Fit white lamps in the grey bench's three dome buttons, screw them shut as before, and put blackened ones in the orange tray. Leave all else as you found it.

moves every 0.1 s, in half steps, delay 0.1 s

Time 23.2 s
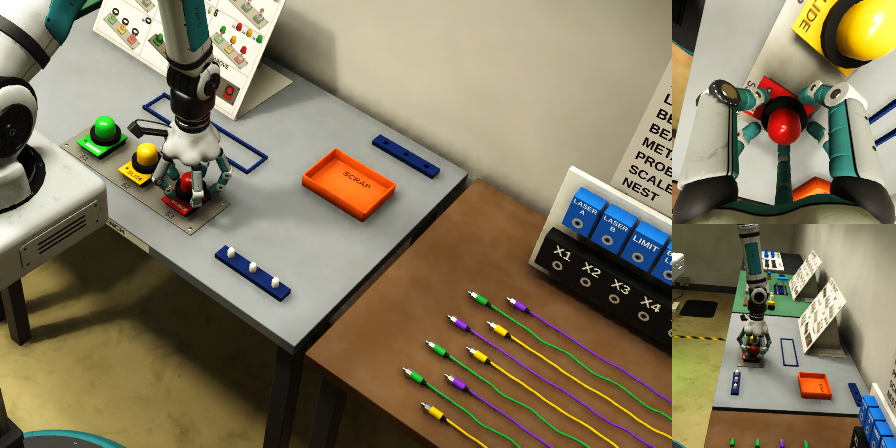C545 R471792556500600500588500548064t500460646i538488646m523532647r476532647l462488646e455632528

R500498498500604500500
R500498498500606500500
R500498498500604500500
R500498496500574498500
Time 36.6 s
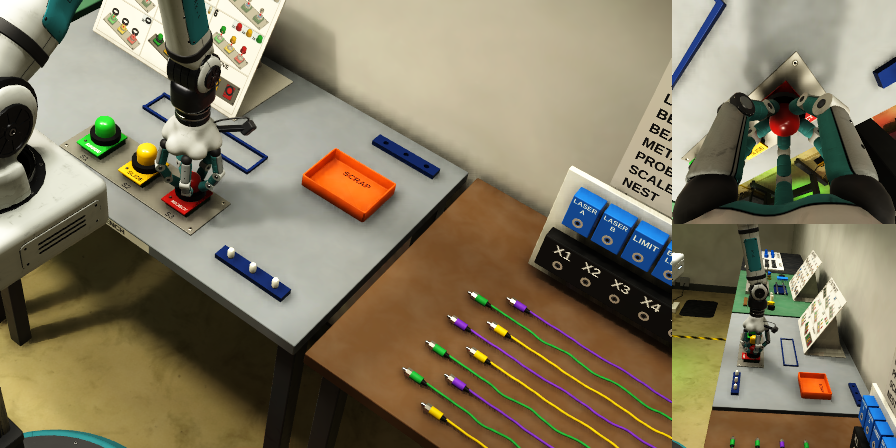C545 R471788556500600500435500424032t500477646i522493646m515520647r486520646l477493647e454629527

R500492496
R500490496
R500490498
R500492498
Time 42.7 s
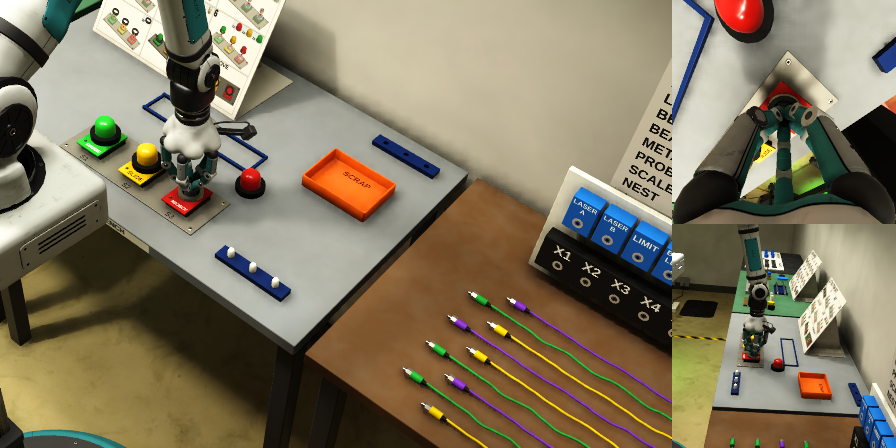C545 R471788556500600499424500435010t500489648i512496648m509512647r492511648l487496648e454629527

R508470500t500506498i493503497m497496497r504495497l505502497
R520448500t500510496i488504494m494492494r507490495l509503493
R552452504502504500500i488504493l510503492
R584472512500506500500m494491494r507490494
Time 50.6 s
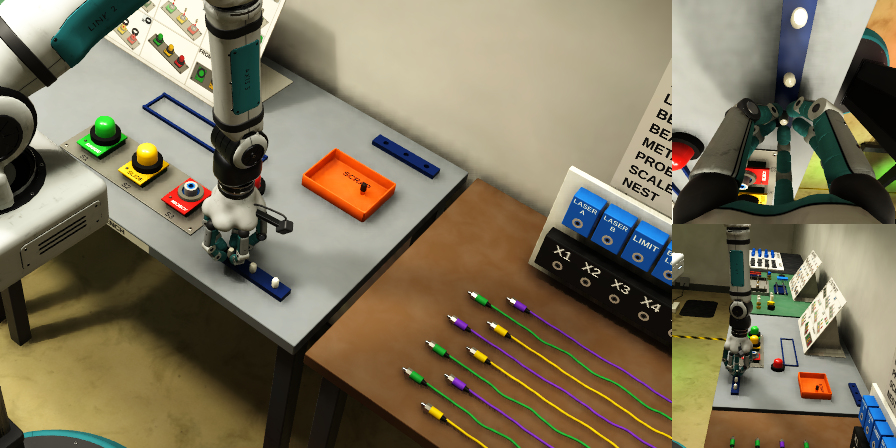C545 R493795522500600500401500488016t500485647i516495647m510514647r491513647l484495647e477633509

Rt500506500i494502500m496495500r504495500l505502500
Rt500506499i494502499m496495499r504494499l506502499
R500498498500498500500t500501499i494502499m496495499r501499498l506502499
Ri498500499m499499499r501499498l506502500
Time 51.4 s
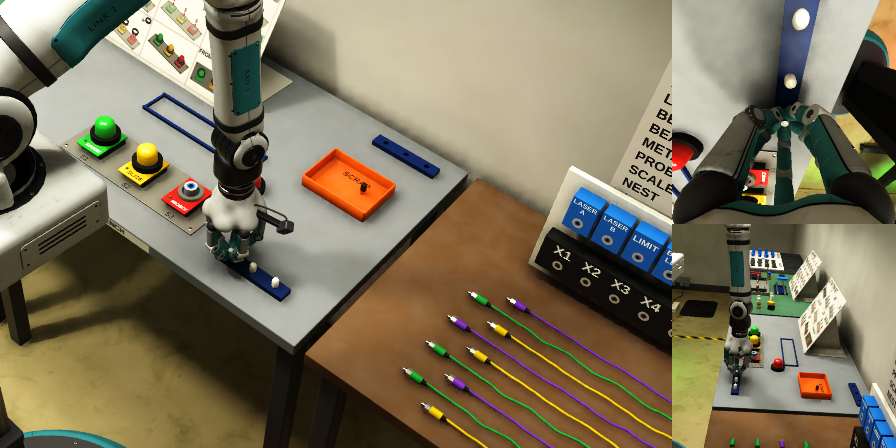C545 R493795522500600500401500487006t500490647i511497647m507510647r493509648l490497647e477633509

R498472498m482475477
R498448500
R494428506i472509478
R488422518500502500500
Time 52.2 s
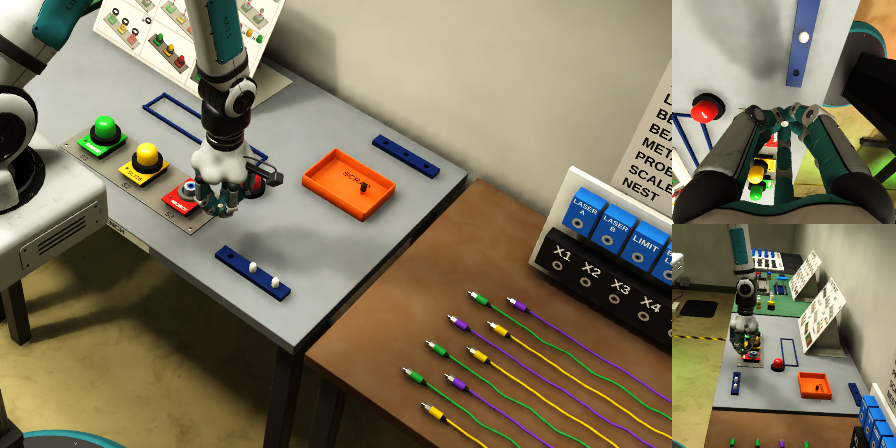C545 R486777533500600499401500487006t500490647i511497647m507509647r494509648l490497646e464618508

R450498578
R450500576
R458512564
R468524550
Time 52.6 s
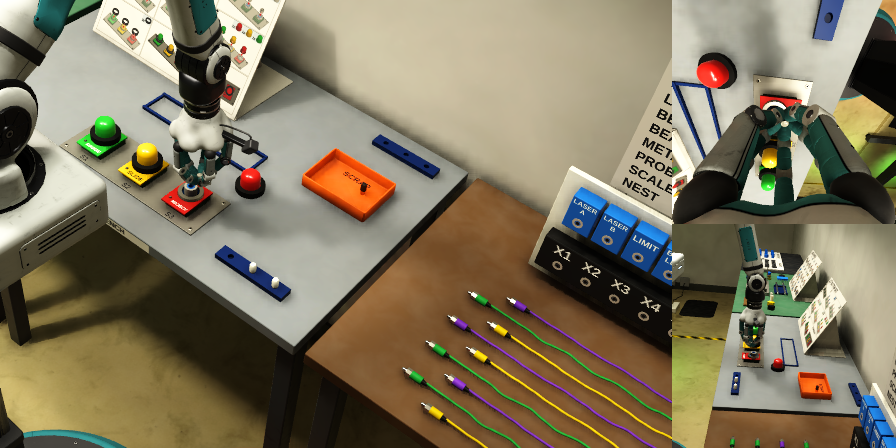C545 R474779552501600499401500488006t500490647i511497647m507509647r494509648l490497646e453621520

R482532528
R494530510
R498518500
hold
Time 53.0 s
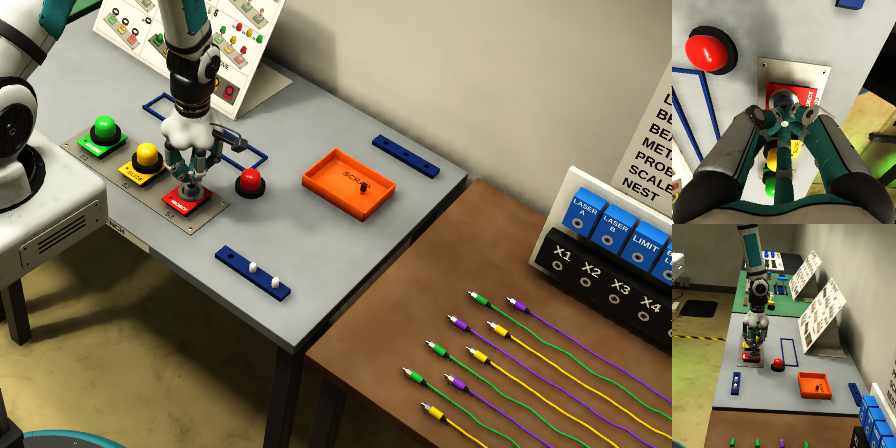C545 R471785556500600499401500488006t500490647i511497647m507509647r494509648l490497646e453627525

R500498498502500500500
hold
hold
hold
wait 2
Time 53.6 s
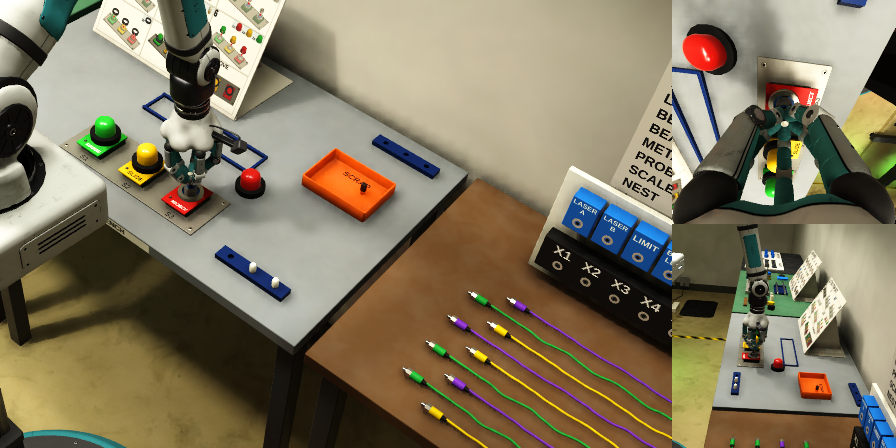C545 R471785556500600500401500488006t500490647i511497647m507509647r494509648l490497646e453627525

R502498496
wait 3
R500500498
R500504498
R500506498
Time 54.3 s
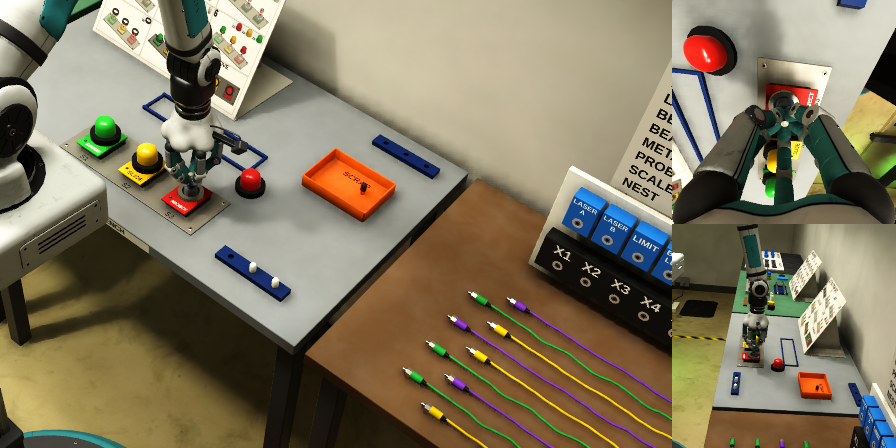C545 R472785556500600500401500488006t500490647i511497647m507509647r494509648l490497646e454627525

R500504498
R500504498
R500506496
R500504496
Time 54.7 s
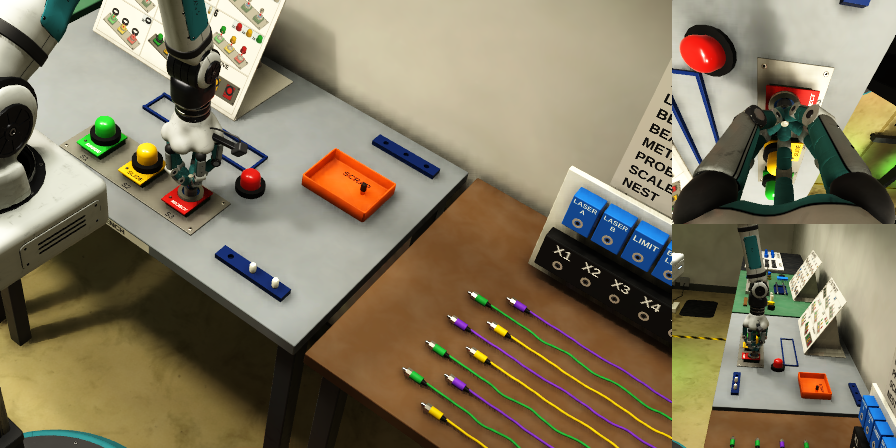C545 R472787556500600500401500488006t500490647i511497647m507509647r494509648l490497646e454628526

hold
hold
R500504498t500517489i478508485m486480484r515479484l522507484
R500510498t500506497i492503496m495493496r505493496l508503496
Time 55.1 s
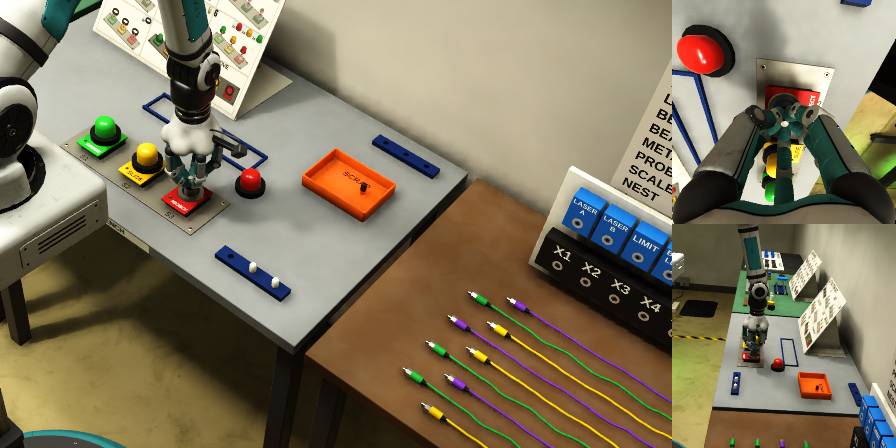C545 R472787556500600500401500488006t500490647i511497647m507509647r494509648l490497646e454628526

R500508498t500499500i500499500m500501500r500501500l499500500
R500502498500502500500
Rt500500499i500500499m500500499r500500499
Rt500500499i501500499m500500499r500500499l500500499
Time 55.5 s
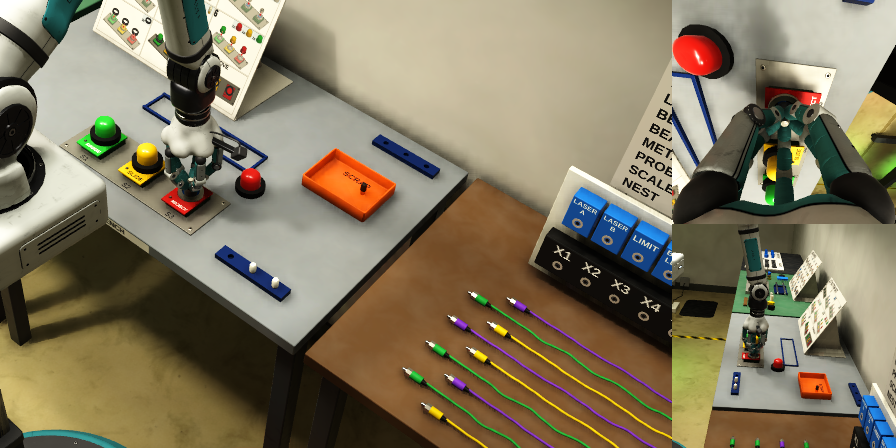C545 R472788556500600500401500489010t500488648i512496647m508511648r493511648l488496647e454630527

Rt500497499i502499499m501502499r498502499l498499499
R500500496t500493499i506498499m504505499r496505499l494498499
R500500496500502500500t500489500i510497500m506508500r494508499l489496500
R500496496t500490500i511497500m506509500r494508499l489496500
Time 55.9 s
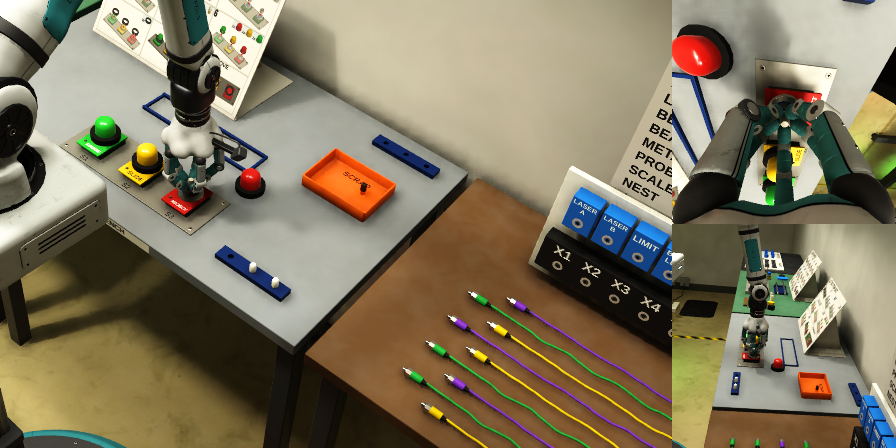C545 R472789556500600500401500490022t500481646i518494646m511515646r489515646l483495646e455630527

R500480498t500491500i511497500m506509500r494508500l489496500
R504466500t500491500i510496500m506509500r494508500l490497500
R518458504500492500500t500490501i510496501m507509501r493509501l490497501
R536460512500482500500t500491501i509497501m505507501r494508501l491497501
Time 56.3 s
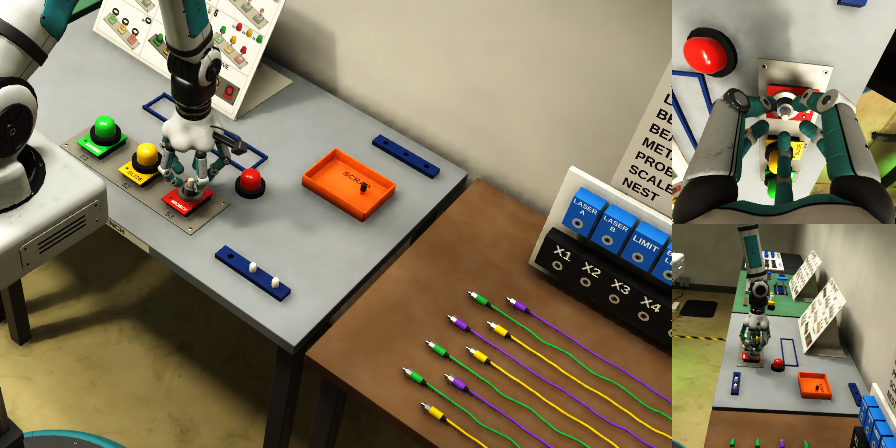C545 R473783557500600499401500488047t500469647i530490646m519526646r482525646l470490646e454626524

R552474520500474500500t500494500i505499500m503504500r496505500
R562494524500470500500l497499500
R564504524500468500500
R562506522500466500500
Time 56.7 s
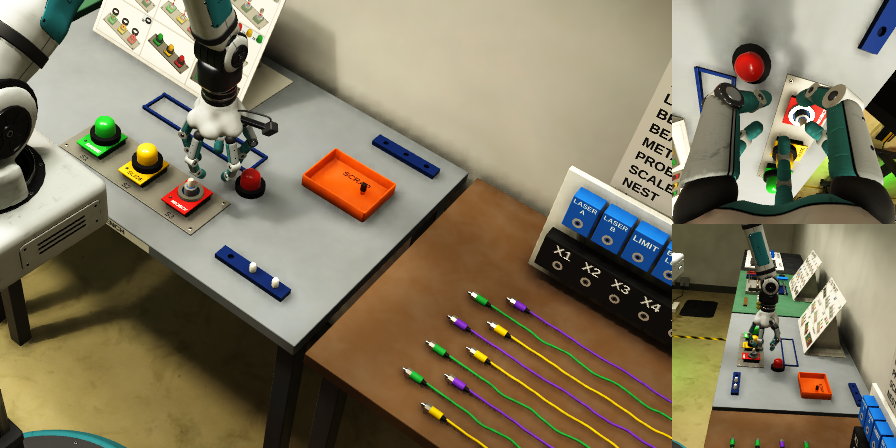C545 R484780562500600499405500469058t500463647i535489646m522530647r478530646l465489647e457626523

R556504522502466500500
R548502518502466500500
R538502514500466500500
R530502510500470500500
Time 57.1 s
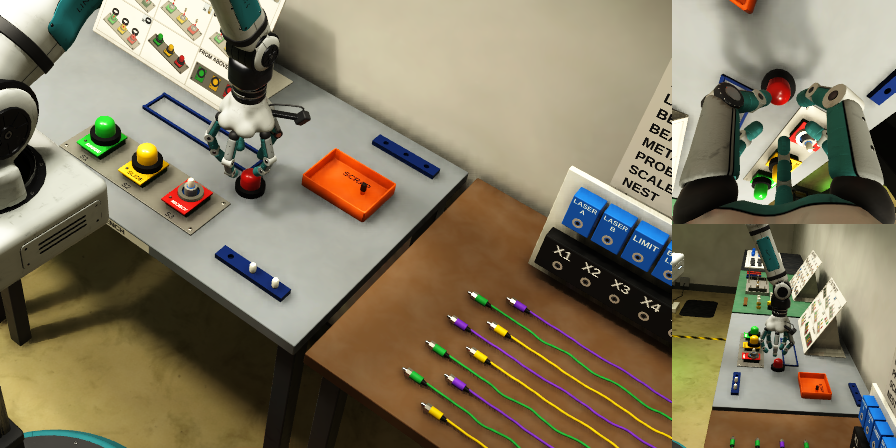C545 R496782567500600500418499443058t500463647i535489646m522530647r478530646l465489647e463633523

R518500504500482500500
hold
R500498498502498498500
hold
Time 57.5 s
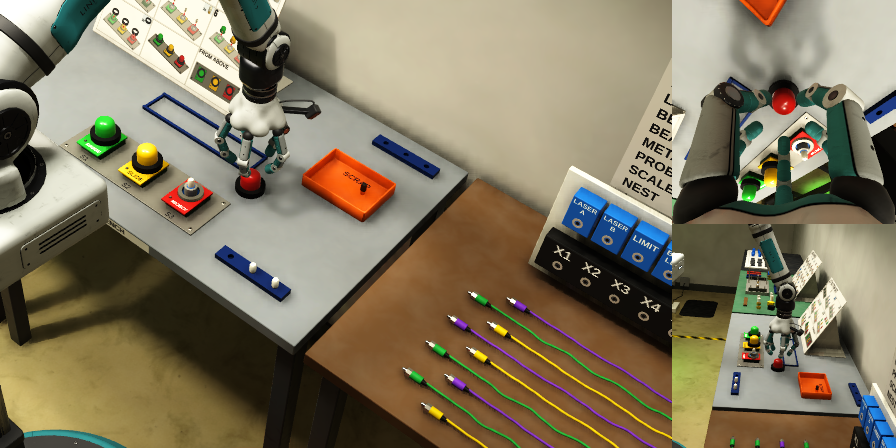C545 R498782568500600500423500436058t500463647i535489646m522530647r478530646l465489647e464634523

R500498500500500500500
hold
hold
hold
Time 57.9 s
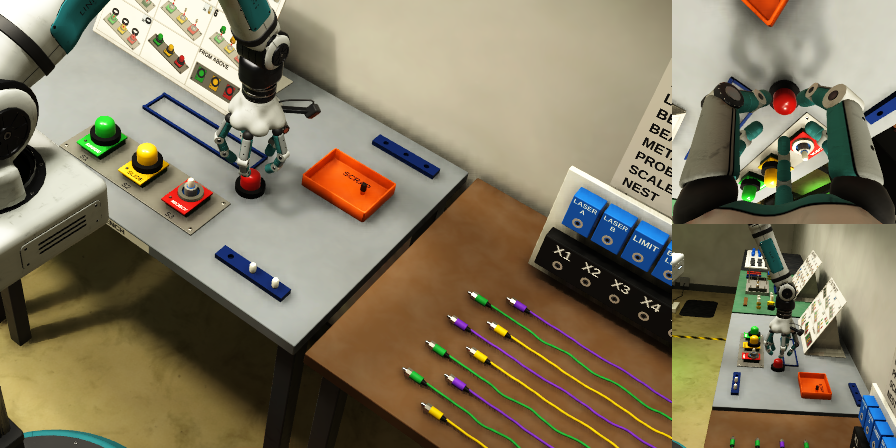C545 R498782568500600500423500436058t500463647i535489646m522530647r478530646l465489647e464634524

R500514496t500504500i497500500m498497500r502498500l503501500
R500532496t500505500i496501500m497496500r503496500l505502500
R500542498t500505500m497496500
R500540498t500505500i496501500m497496500r503496500l505502500
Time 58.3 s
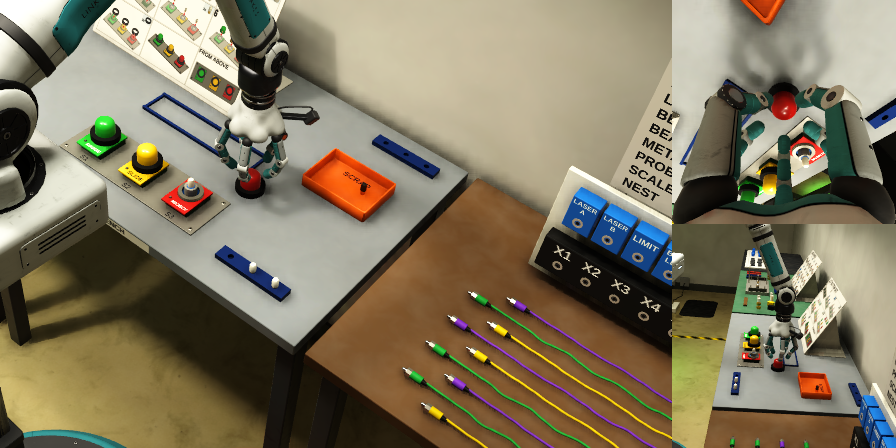C545 R498788568500600499423499436050t500467647i532490646m519527647r481527646l469490647e466639525

R500534498t500505500i496501500m497496500r503496500l505501500
R500524498t500505500i496501500m497496500r503496500l505501500
R500512498t500505500i496501500m497496500r503496500l505501500
Rt500505500i496501500m497496500r503496500l505502500
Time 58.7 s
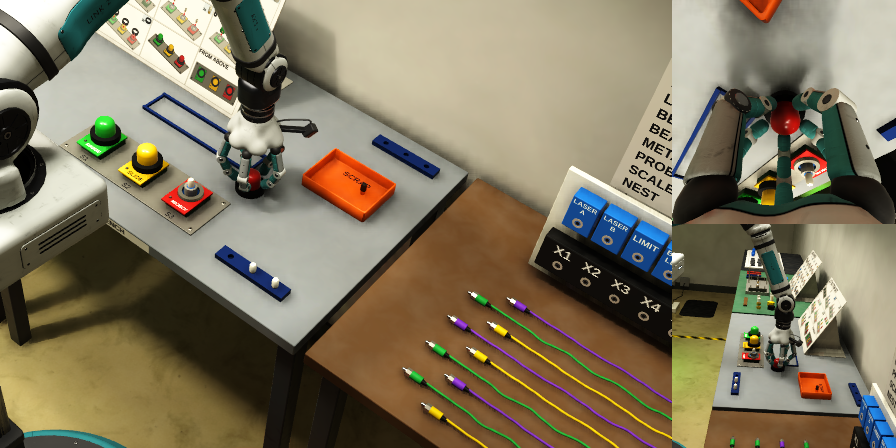C545 R498794568500600499423499436038t500474647i528491646m516522647r484523647l474491647e467643527

Rt500505500i496502500m497496500r503496500l505502500
R500498498500498500500t500501500i496502500m500499500r503496500l502501500
R500498498t500500499i496502500m500500499r500500499l500500499
Rt500502499i499500500m498498499r501498499l502501499
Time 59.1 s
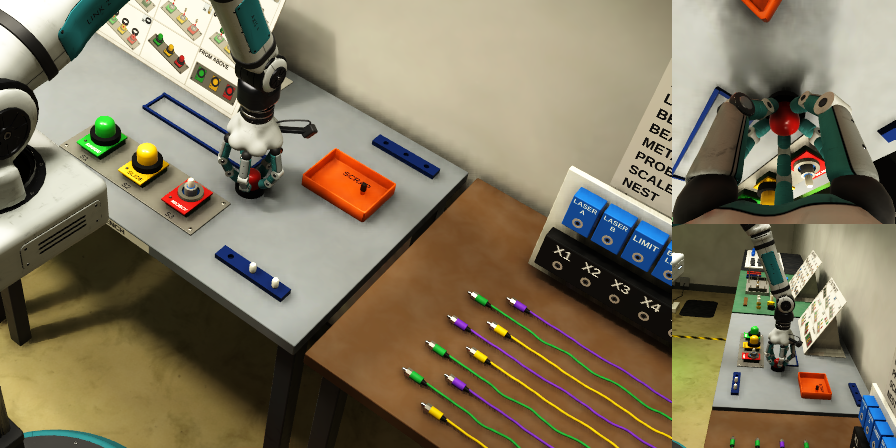C545 R498794568500600499423499436035t500475647i524492647m516521647r485521647l476492647e467643527

Rt500508497i494502497m494492496r505493496l509503496
R500494496t500512495i488504494m490487493r509487493l516505493
R500472496500498500500i488504494
R500448498
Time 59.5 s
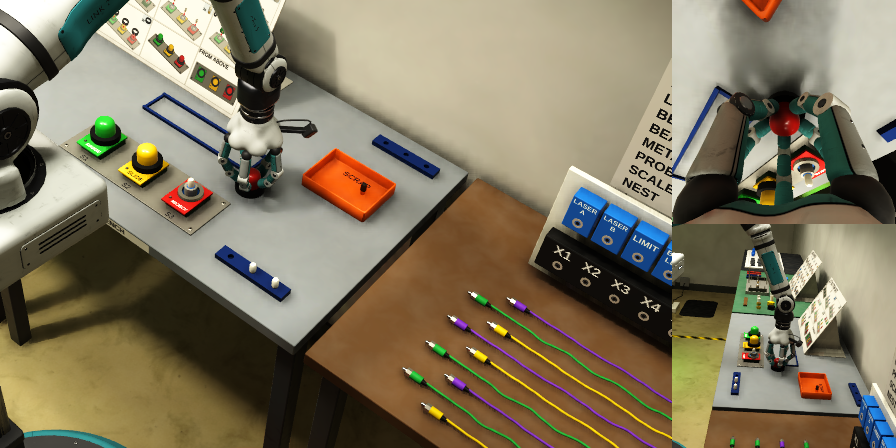C545 R498793568500600499424499436032t500477647i523493646m515521647r486520646l477493647e467643527

R500424498
R492416494500498500500t500511495i488504494m491487493
R470426484500496500500t500512495i487504494r509487493l515504493
R444448474500494500500t500513494i486505493m490486492r510486492l516505492
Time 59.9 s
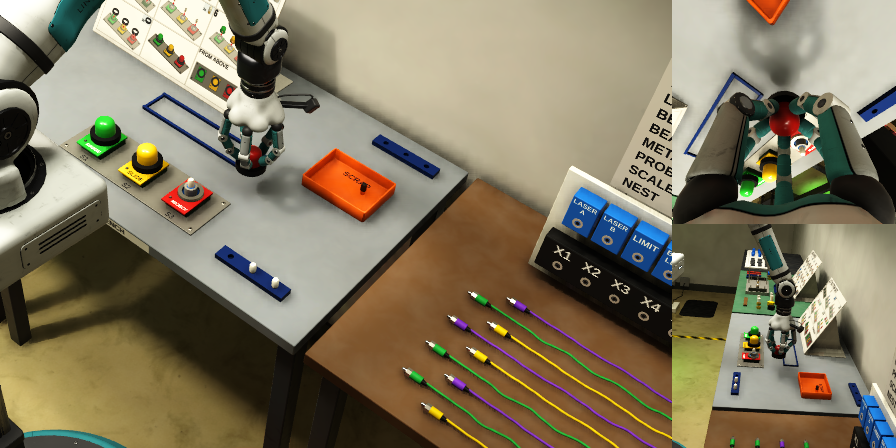C545 R497777568500600500425500434032t500477647i523492646m515520647r486520646l477493647e463632523

R426474466500494500500i485505492m489485491r510485491l517505491
R418492462500492502500t500514493i484506491m488484490r511484490l518505490
R422502462500492502500l519505490
R430508466500494500500
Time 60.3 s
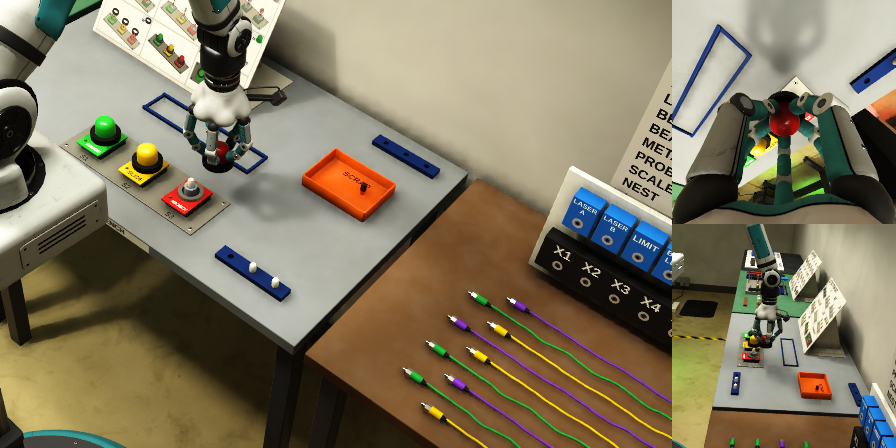C545 R481773560500600500428500430032t500477647i523493646m514520647r486520646l478493646e455621519

R450520476500494500500
R472528486500494502500
R490520492500496502500
R498506496
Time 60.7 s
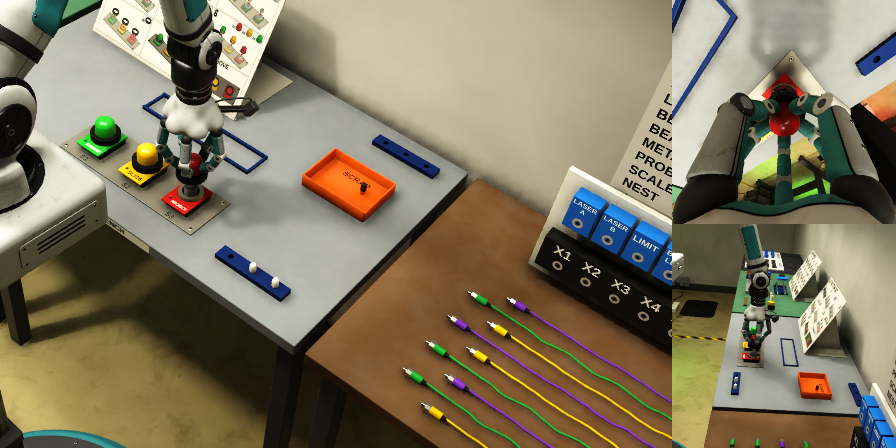C545 R472778556500600500432500427032t500477647i523493646m514520647r486520646l478493646e451621521

hold
hold
hold
R502514500496500502500
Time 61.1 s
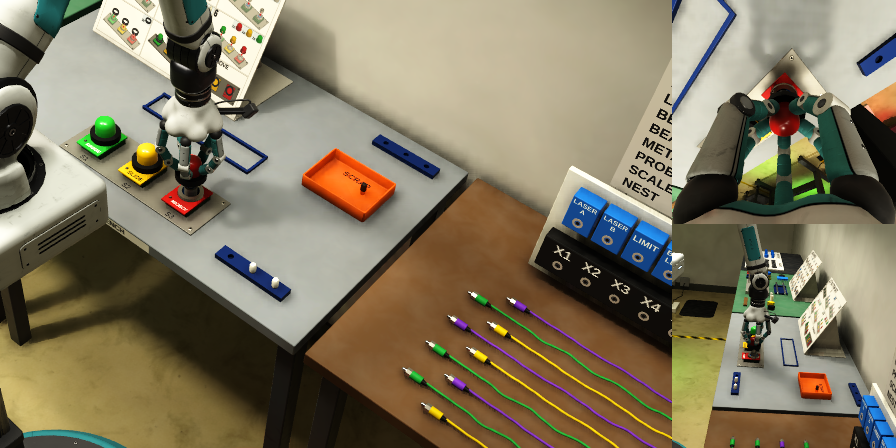C545 R471778556500600500432500427032t500477647i523493646m514520647r486520646l478493646e451621521

R504532502492500506500
R502534504490500506500
R502526502492500504500
R500516496
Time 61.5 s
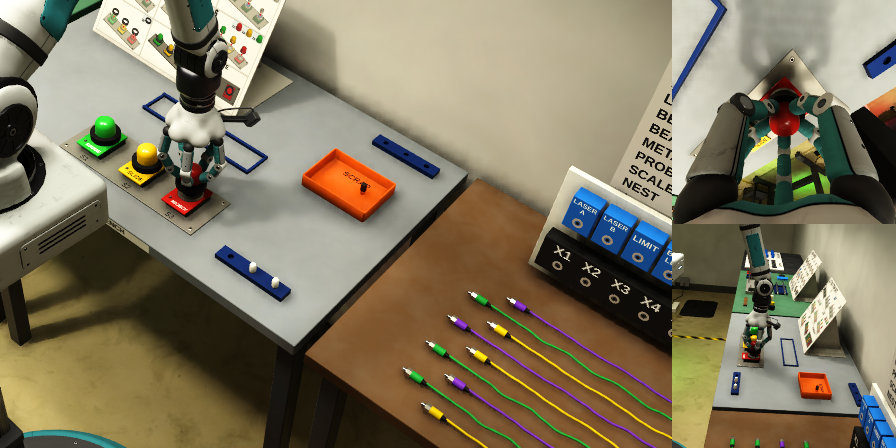C545 R472784557496600494432493427032t500477647i523493646m514520647r486520646l478493646e454627525

R498512494
R498508494
R500504498
R502502500
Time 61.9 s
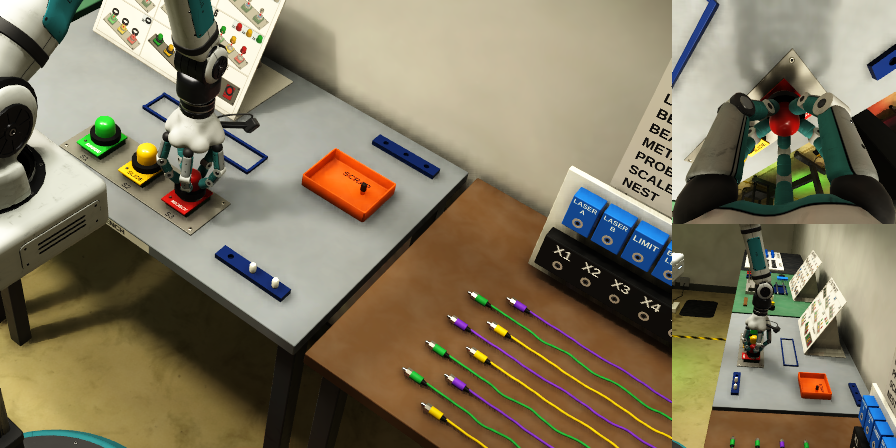C545 R472787556496600493432492427032t500477647i523493646m514520647r486520646l478493646e455630527

R502502500
R502500500
R502500500
R500500498504500498500
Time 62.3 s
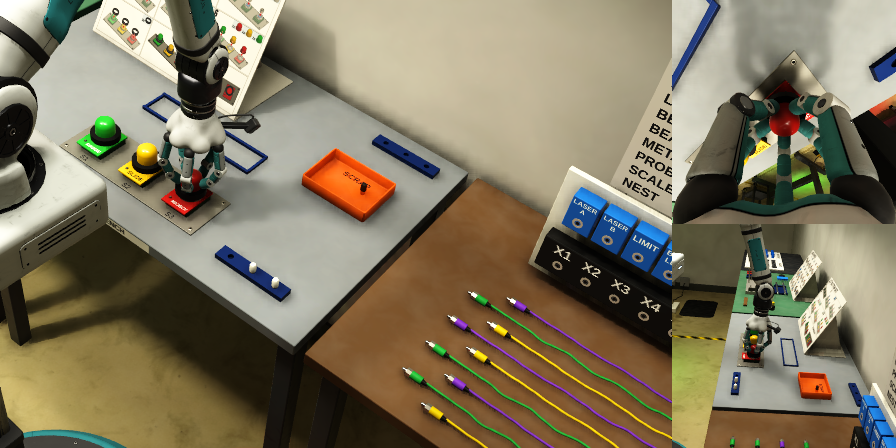C545 R472787557496600493432492427032t500477647i523493646m514520647r486520646l478493646e455631527

R500500496510500494500
R498500494510500494500
R498502494508500496500
hold
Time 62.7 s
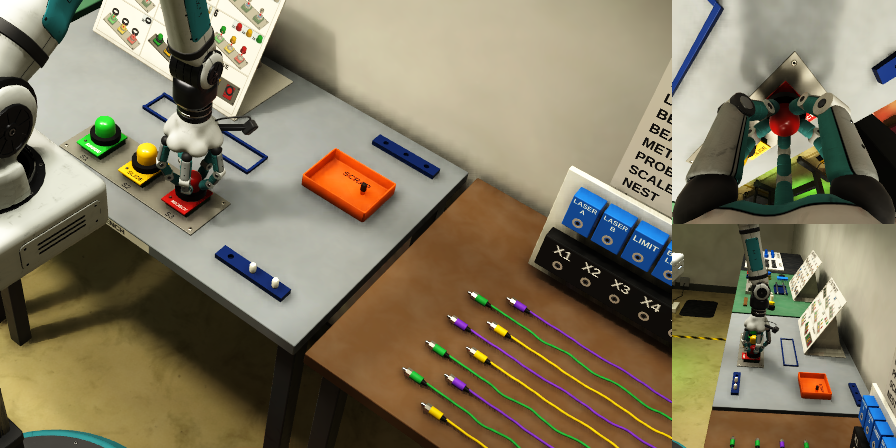C545 R472788557499600498432498427032t500477647i523493646m514520647r486520646l478493646e454630527

R500502496
hold
hold
hold
Rt500507497i492503496m494491496r506492496l510502496
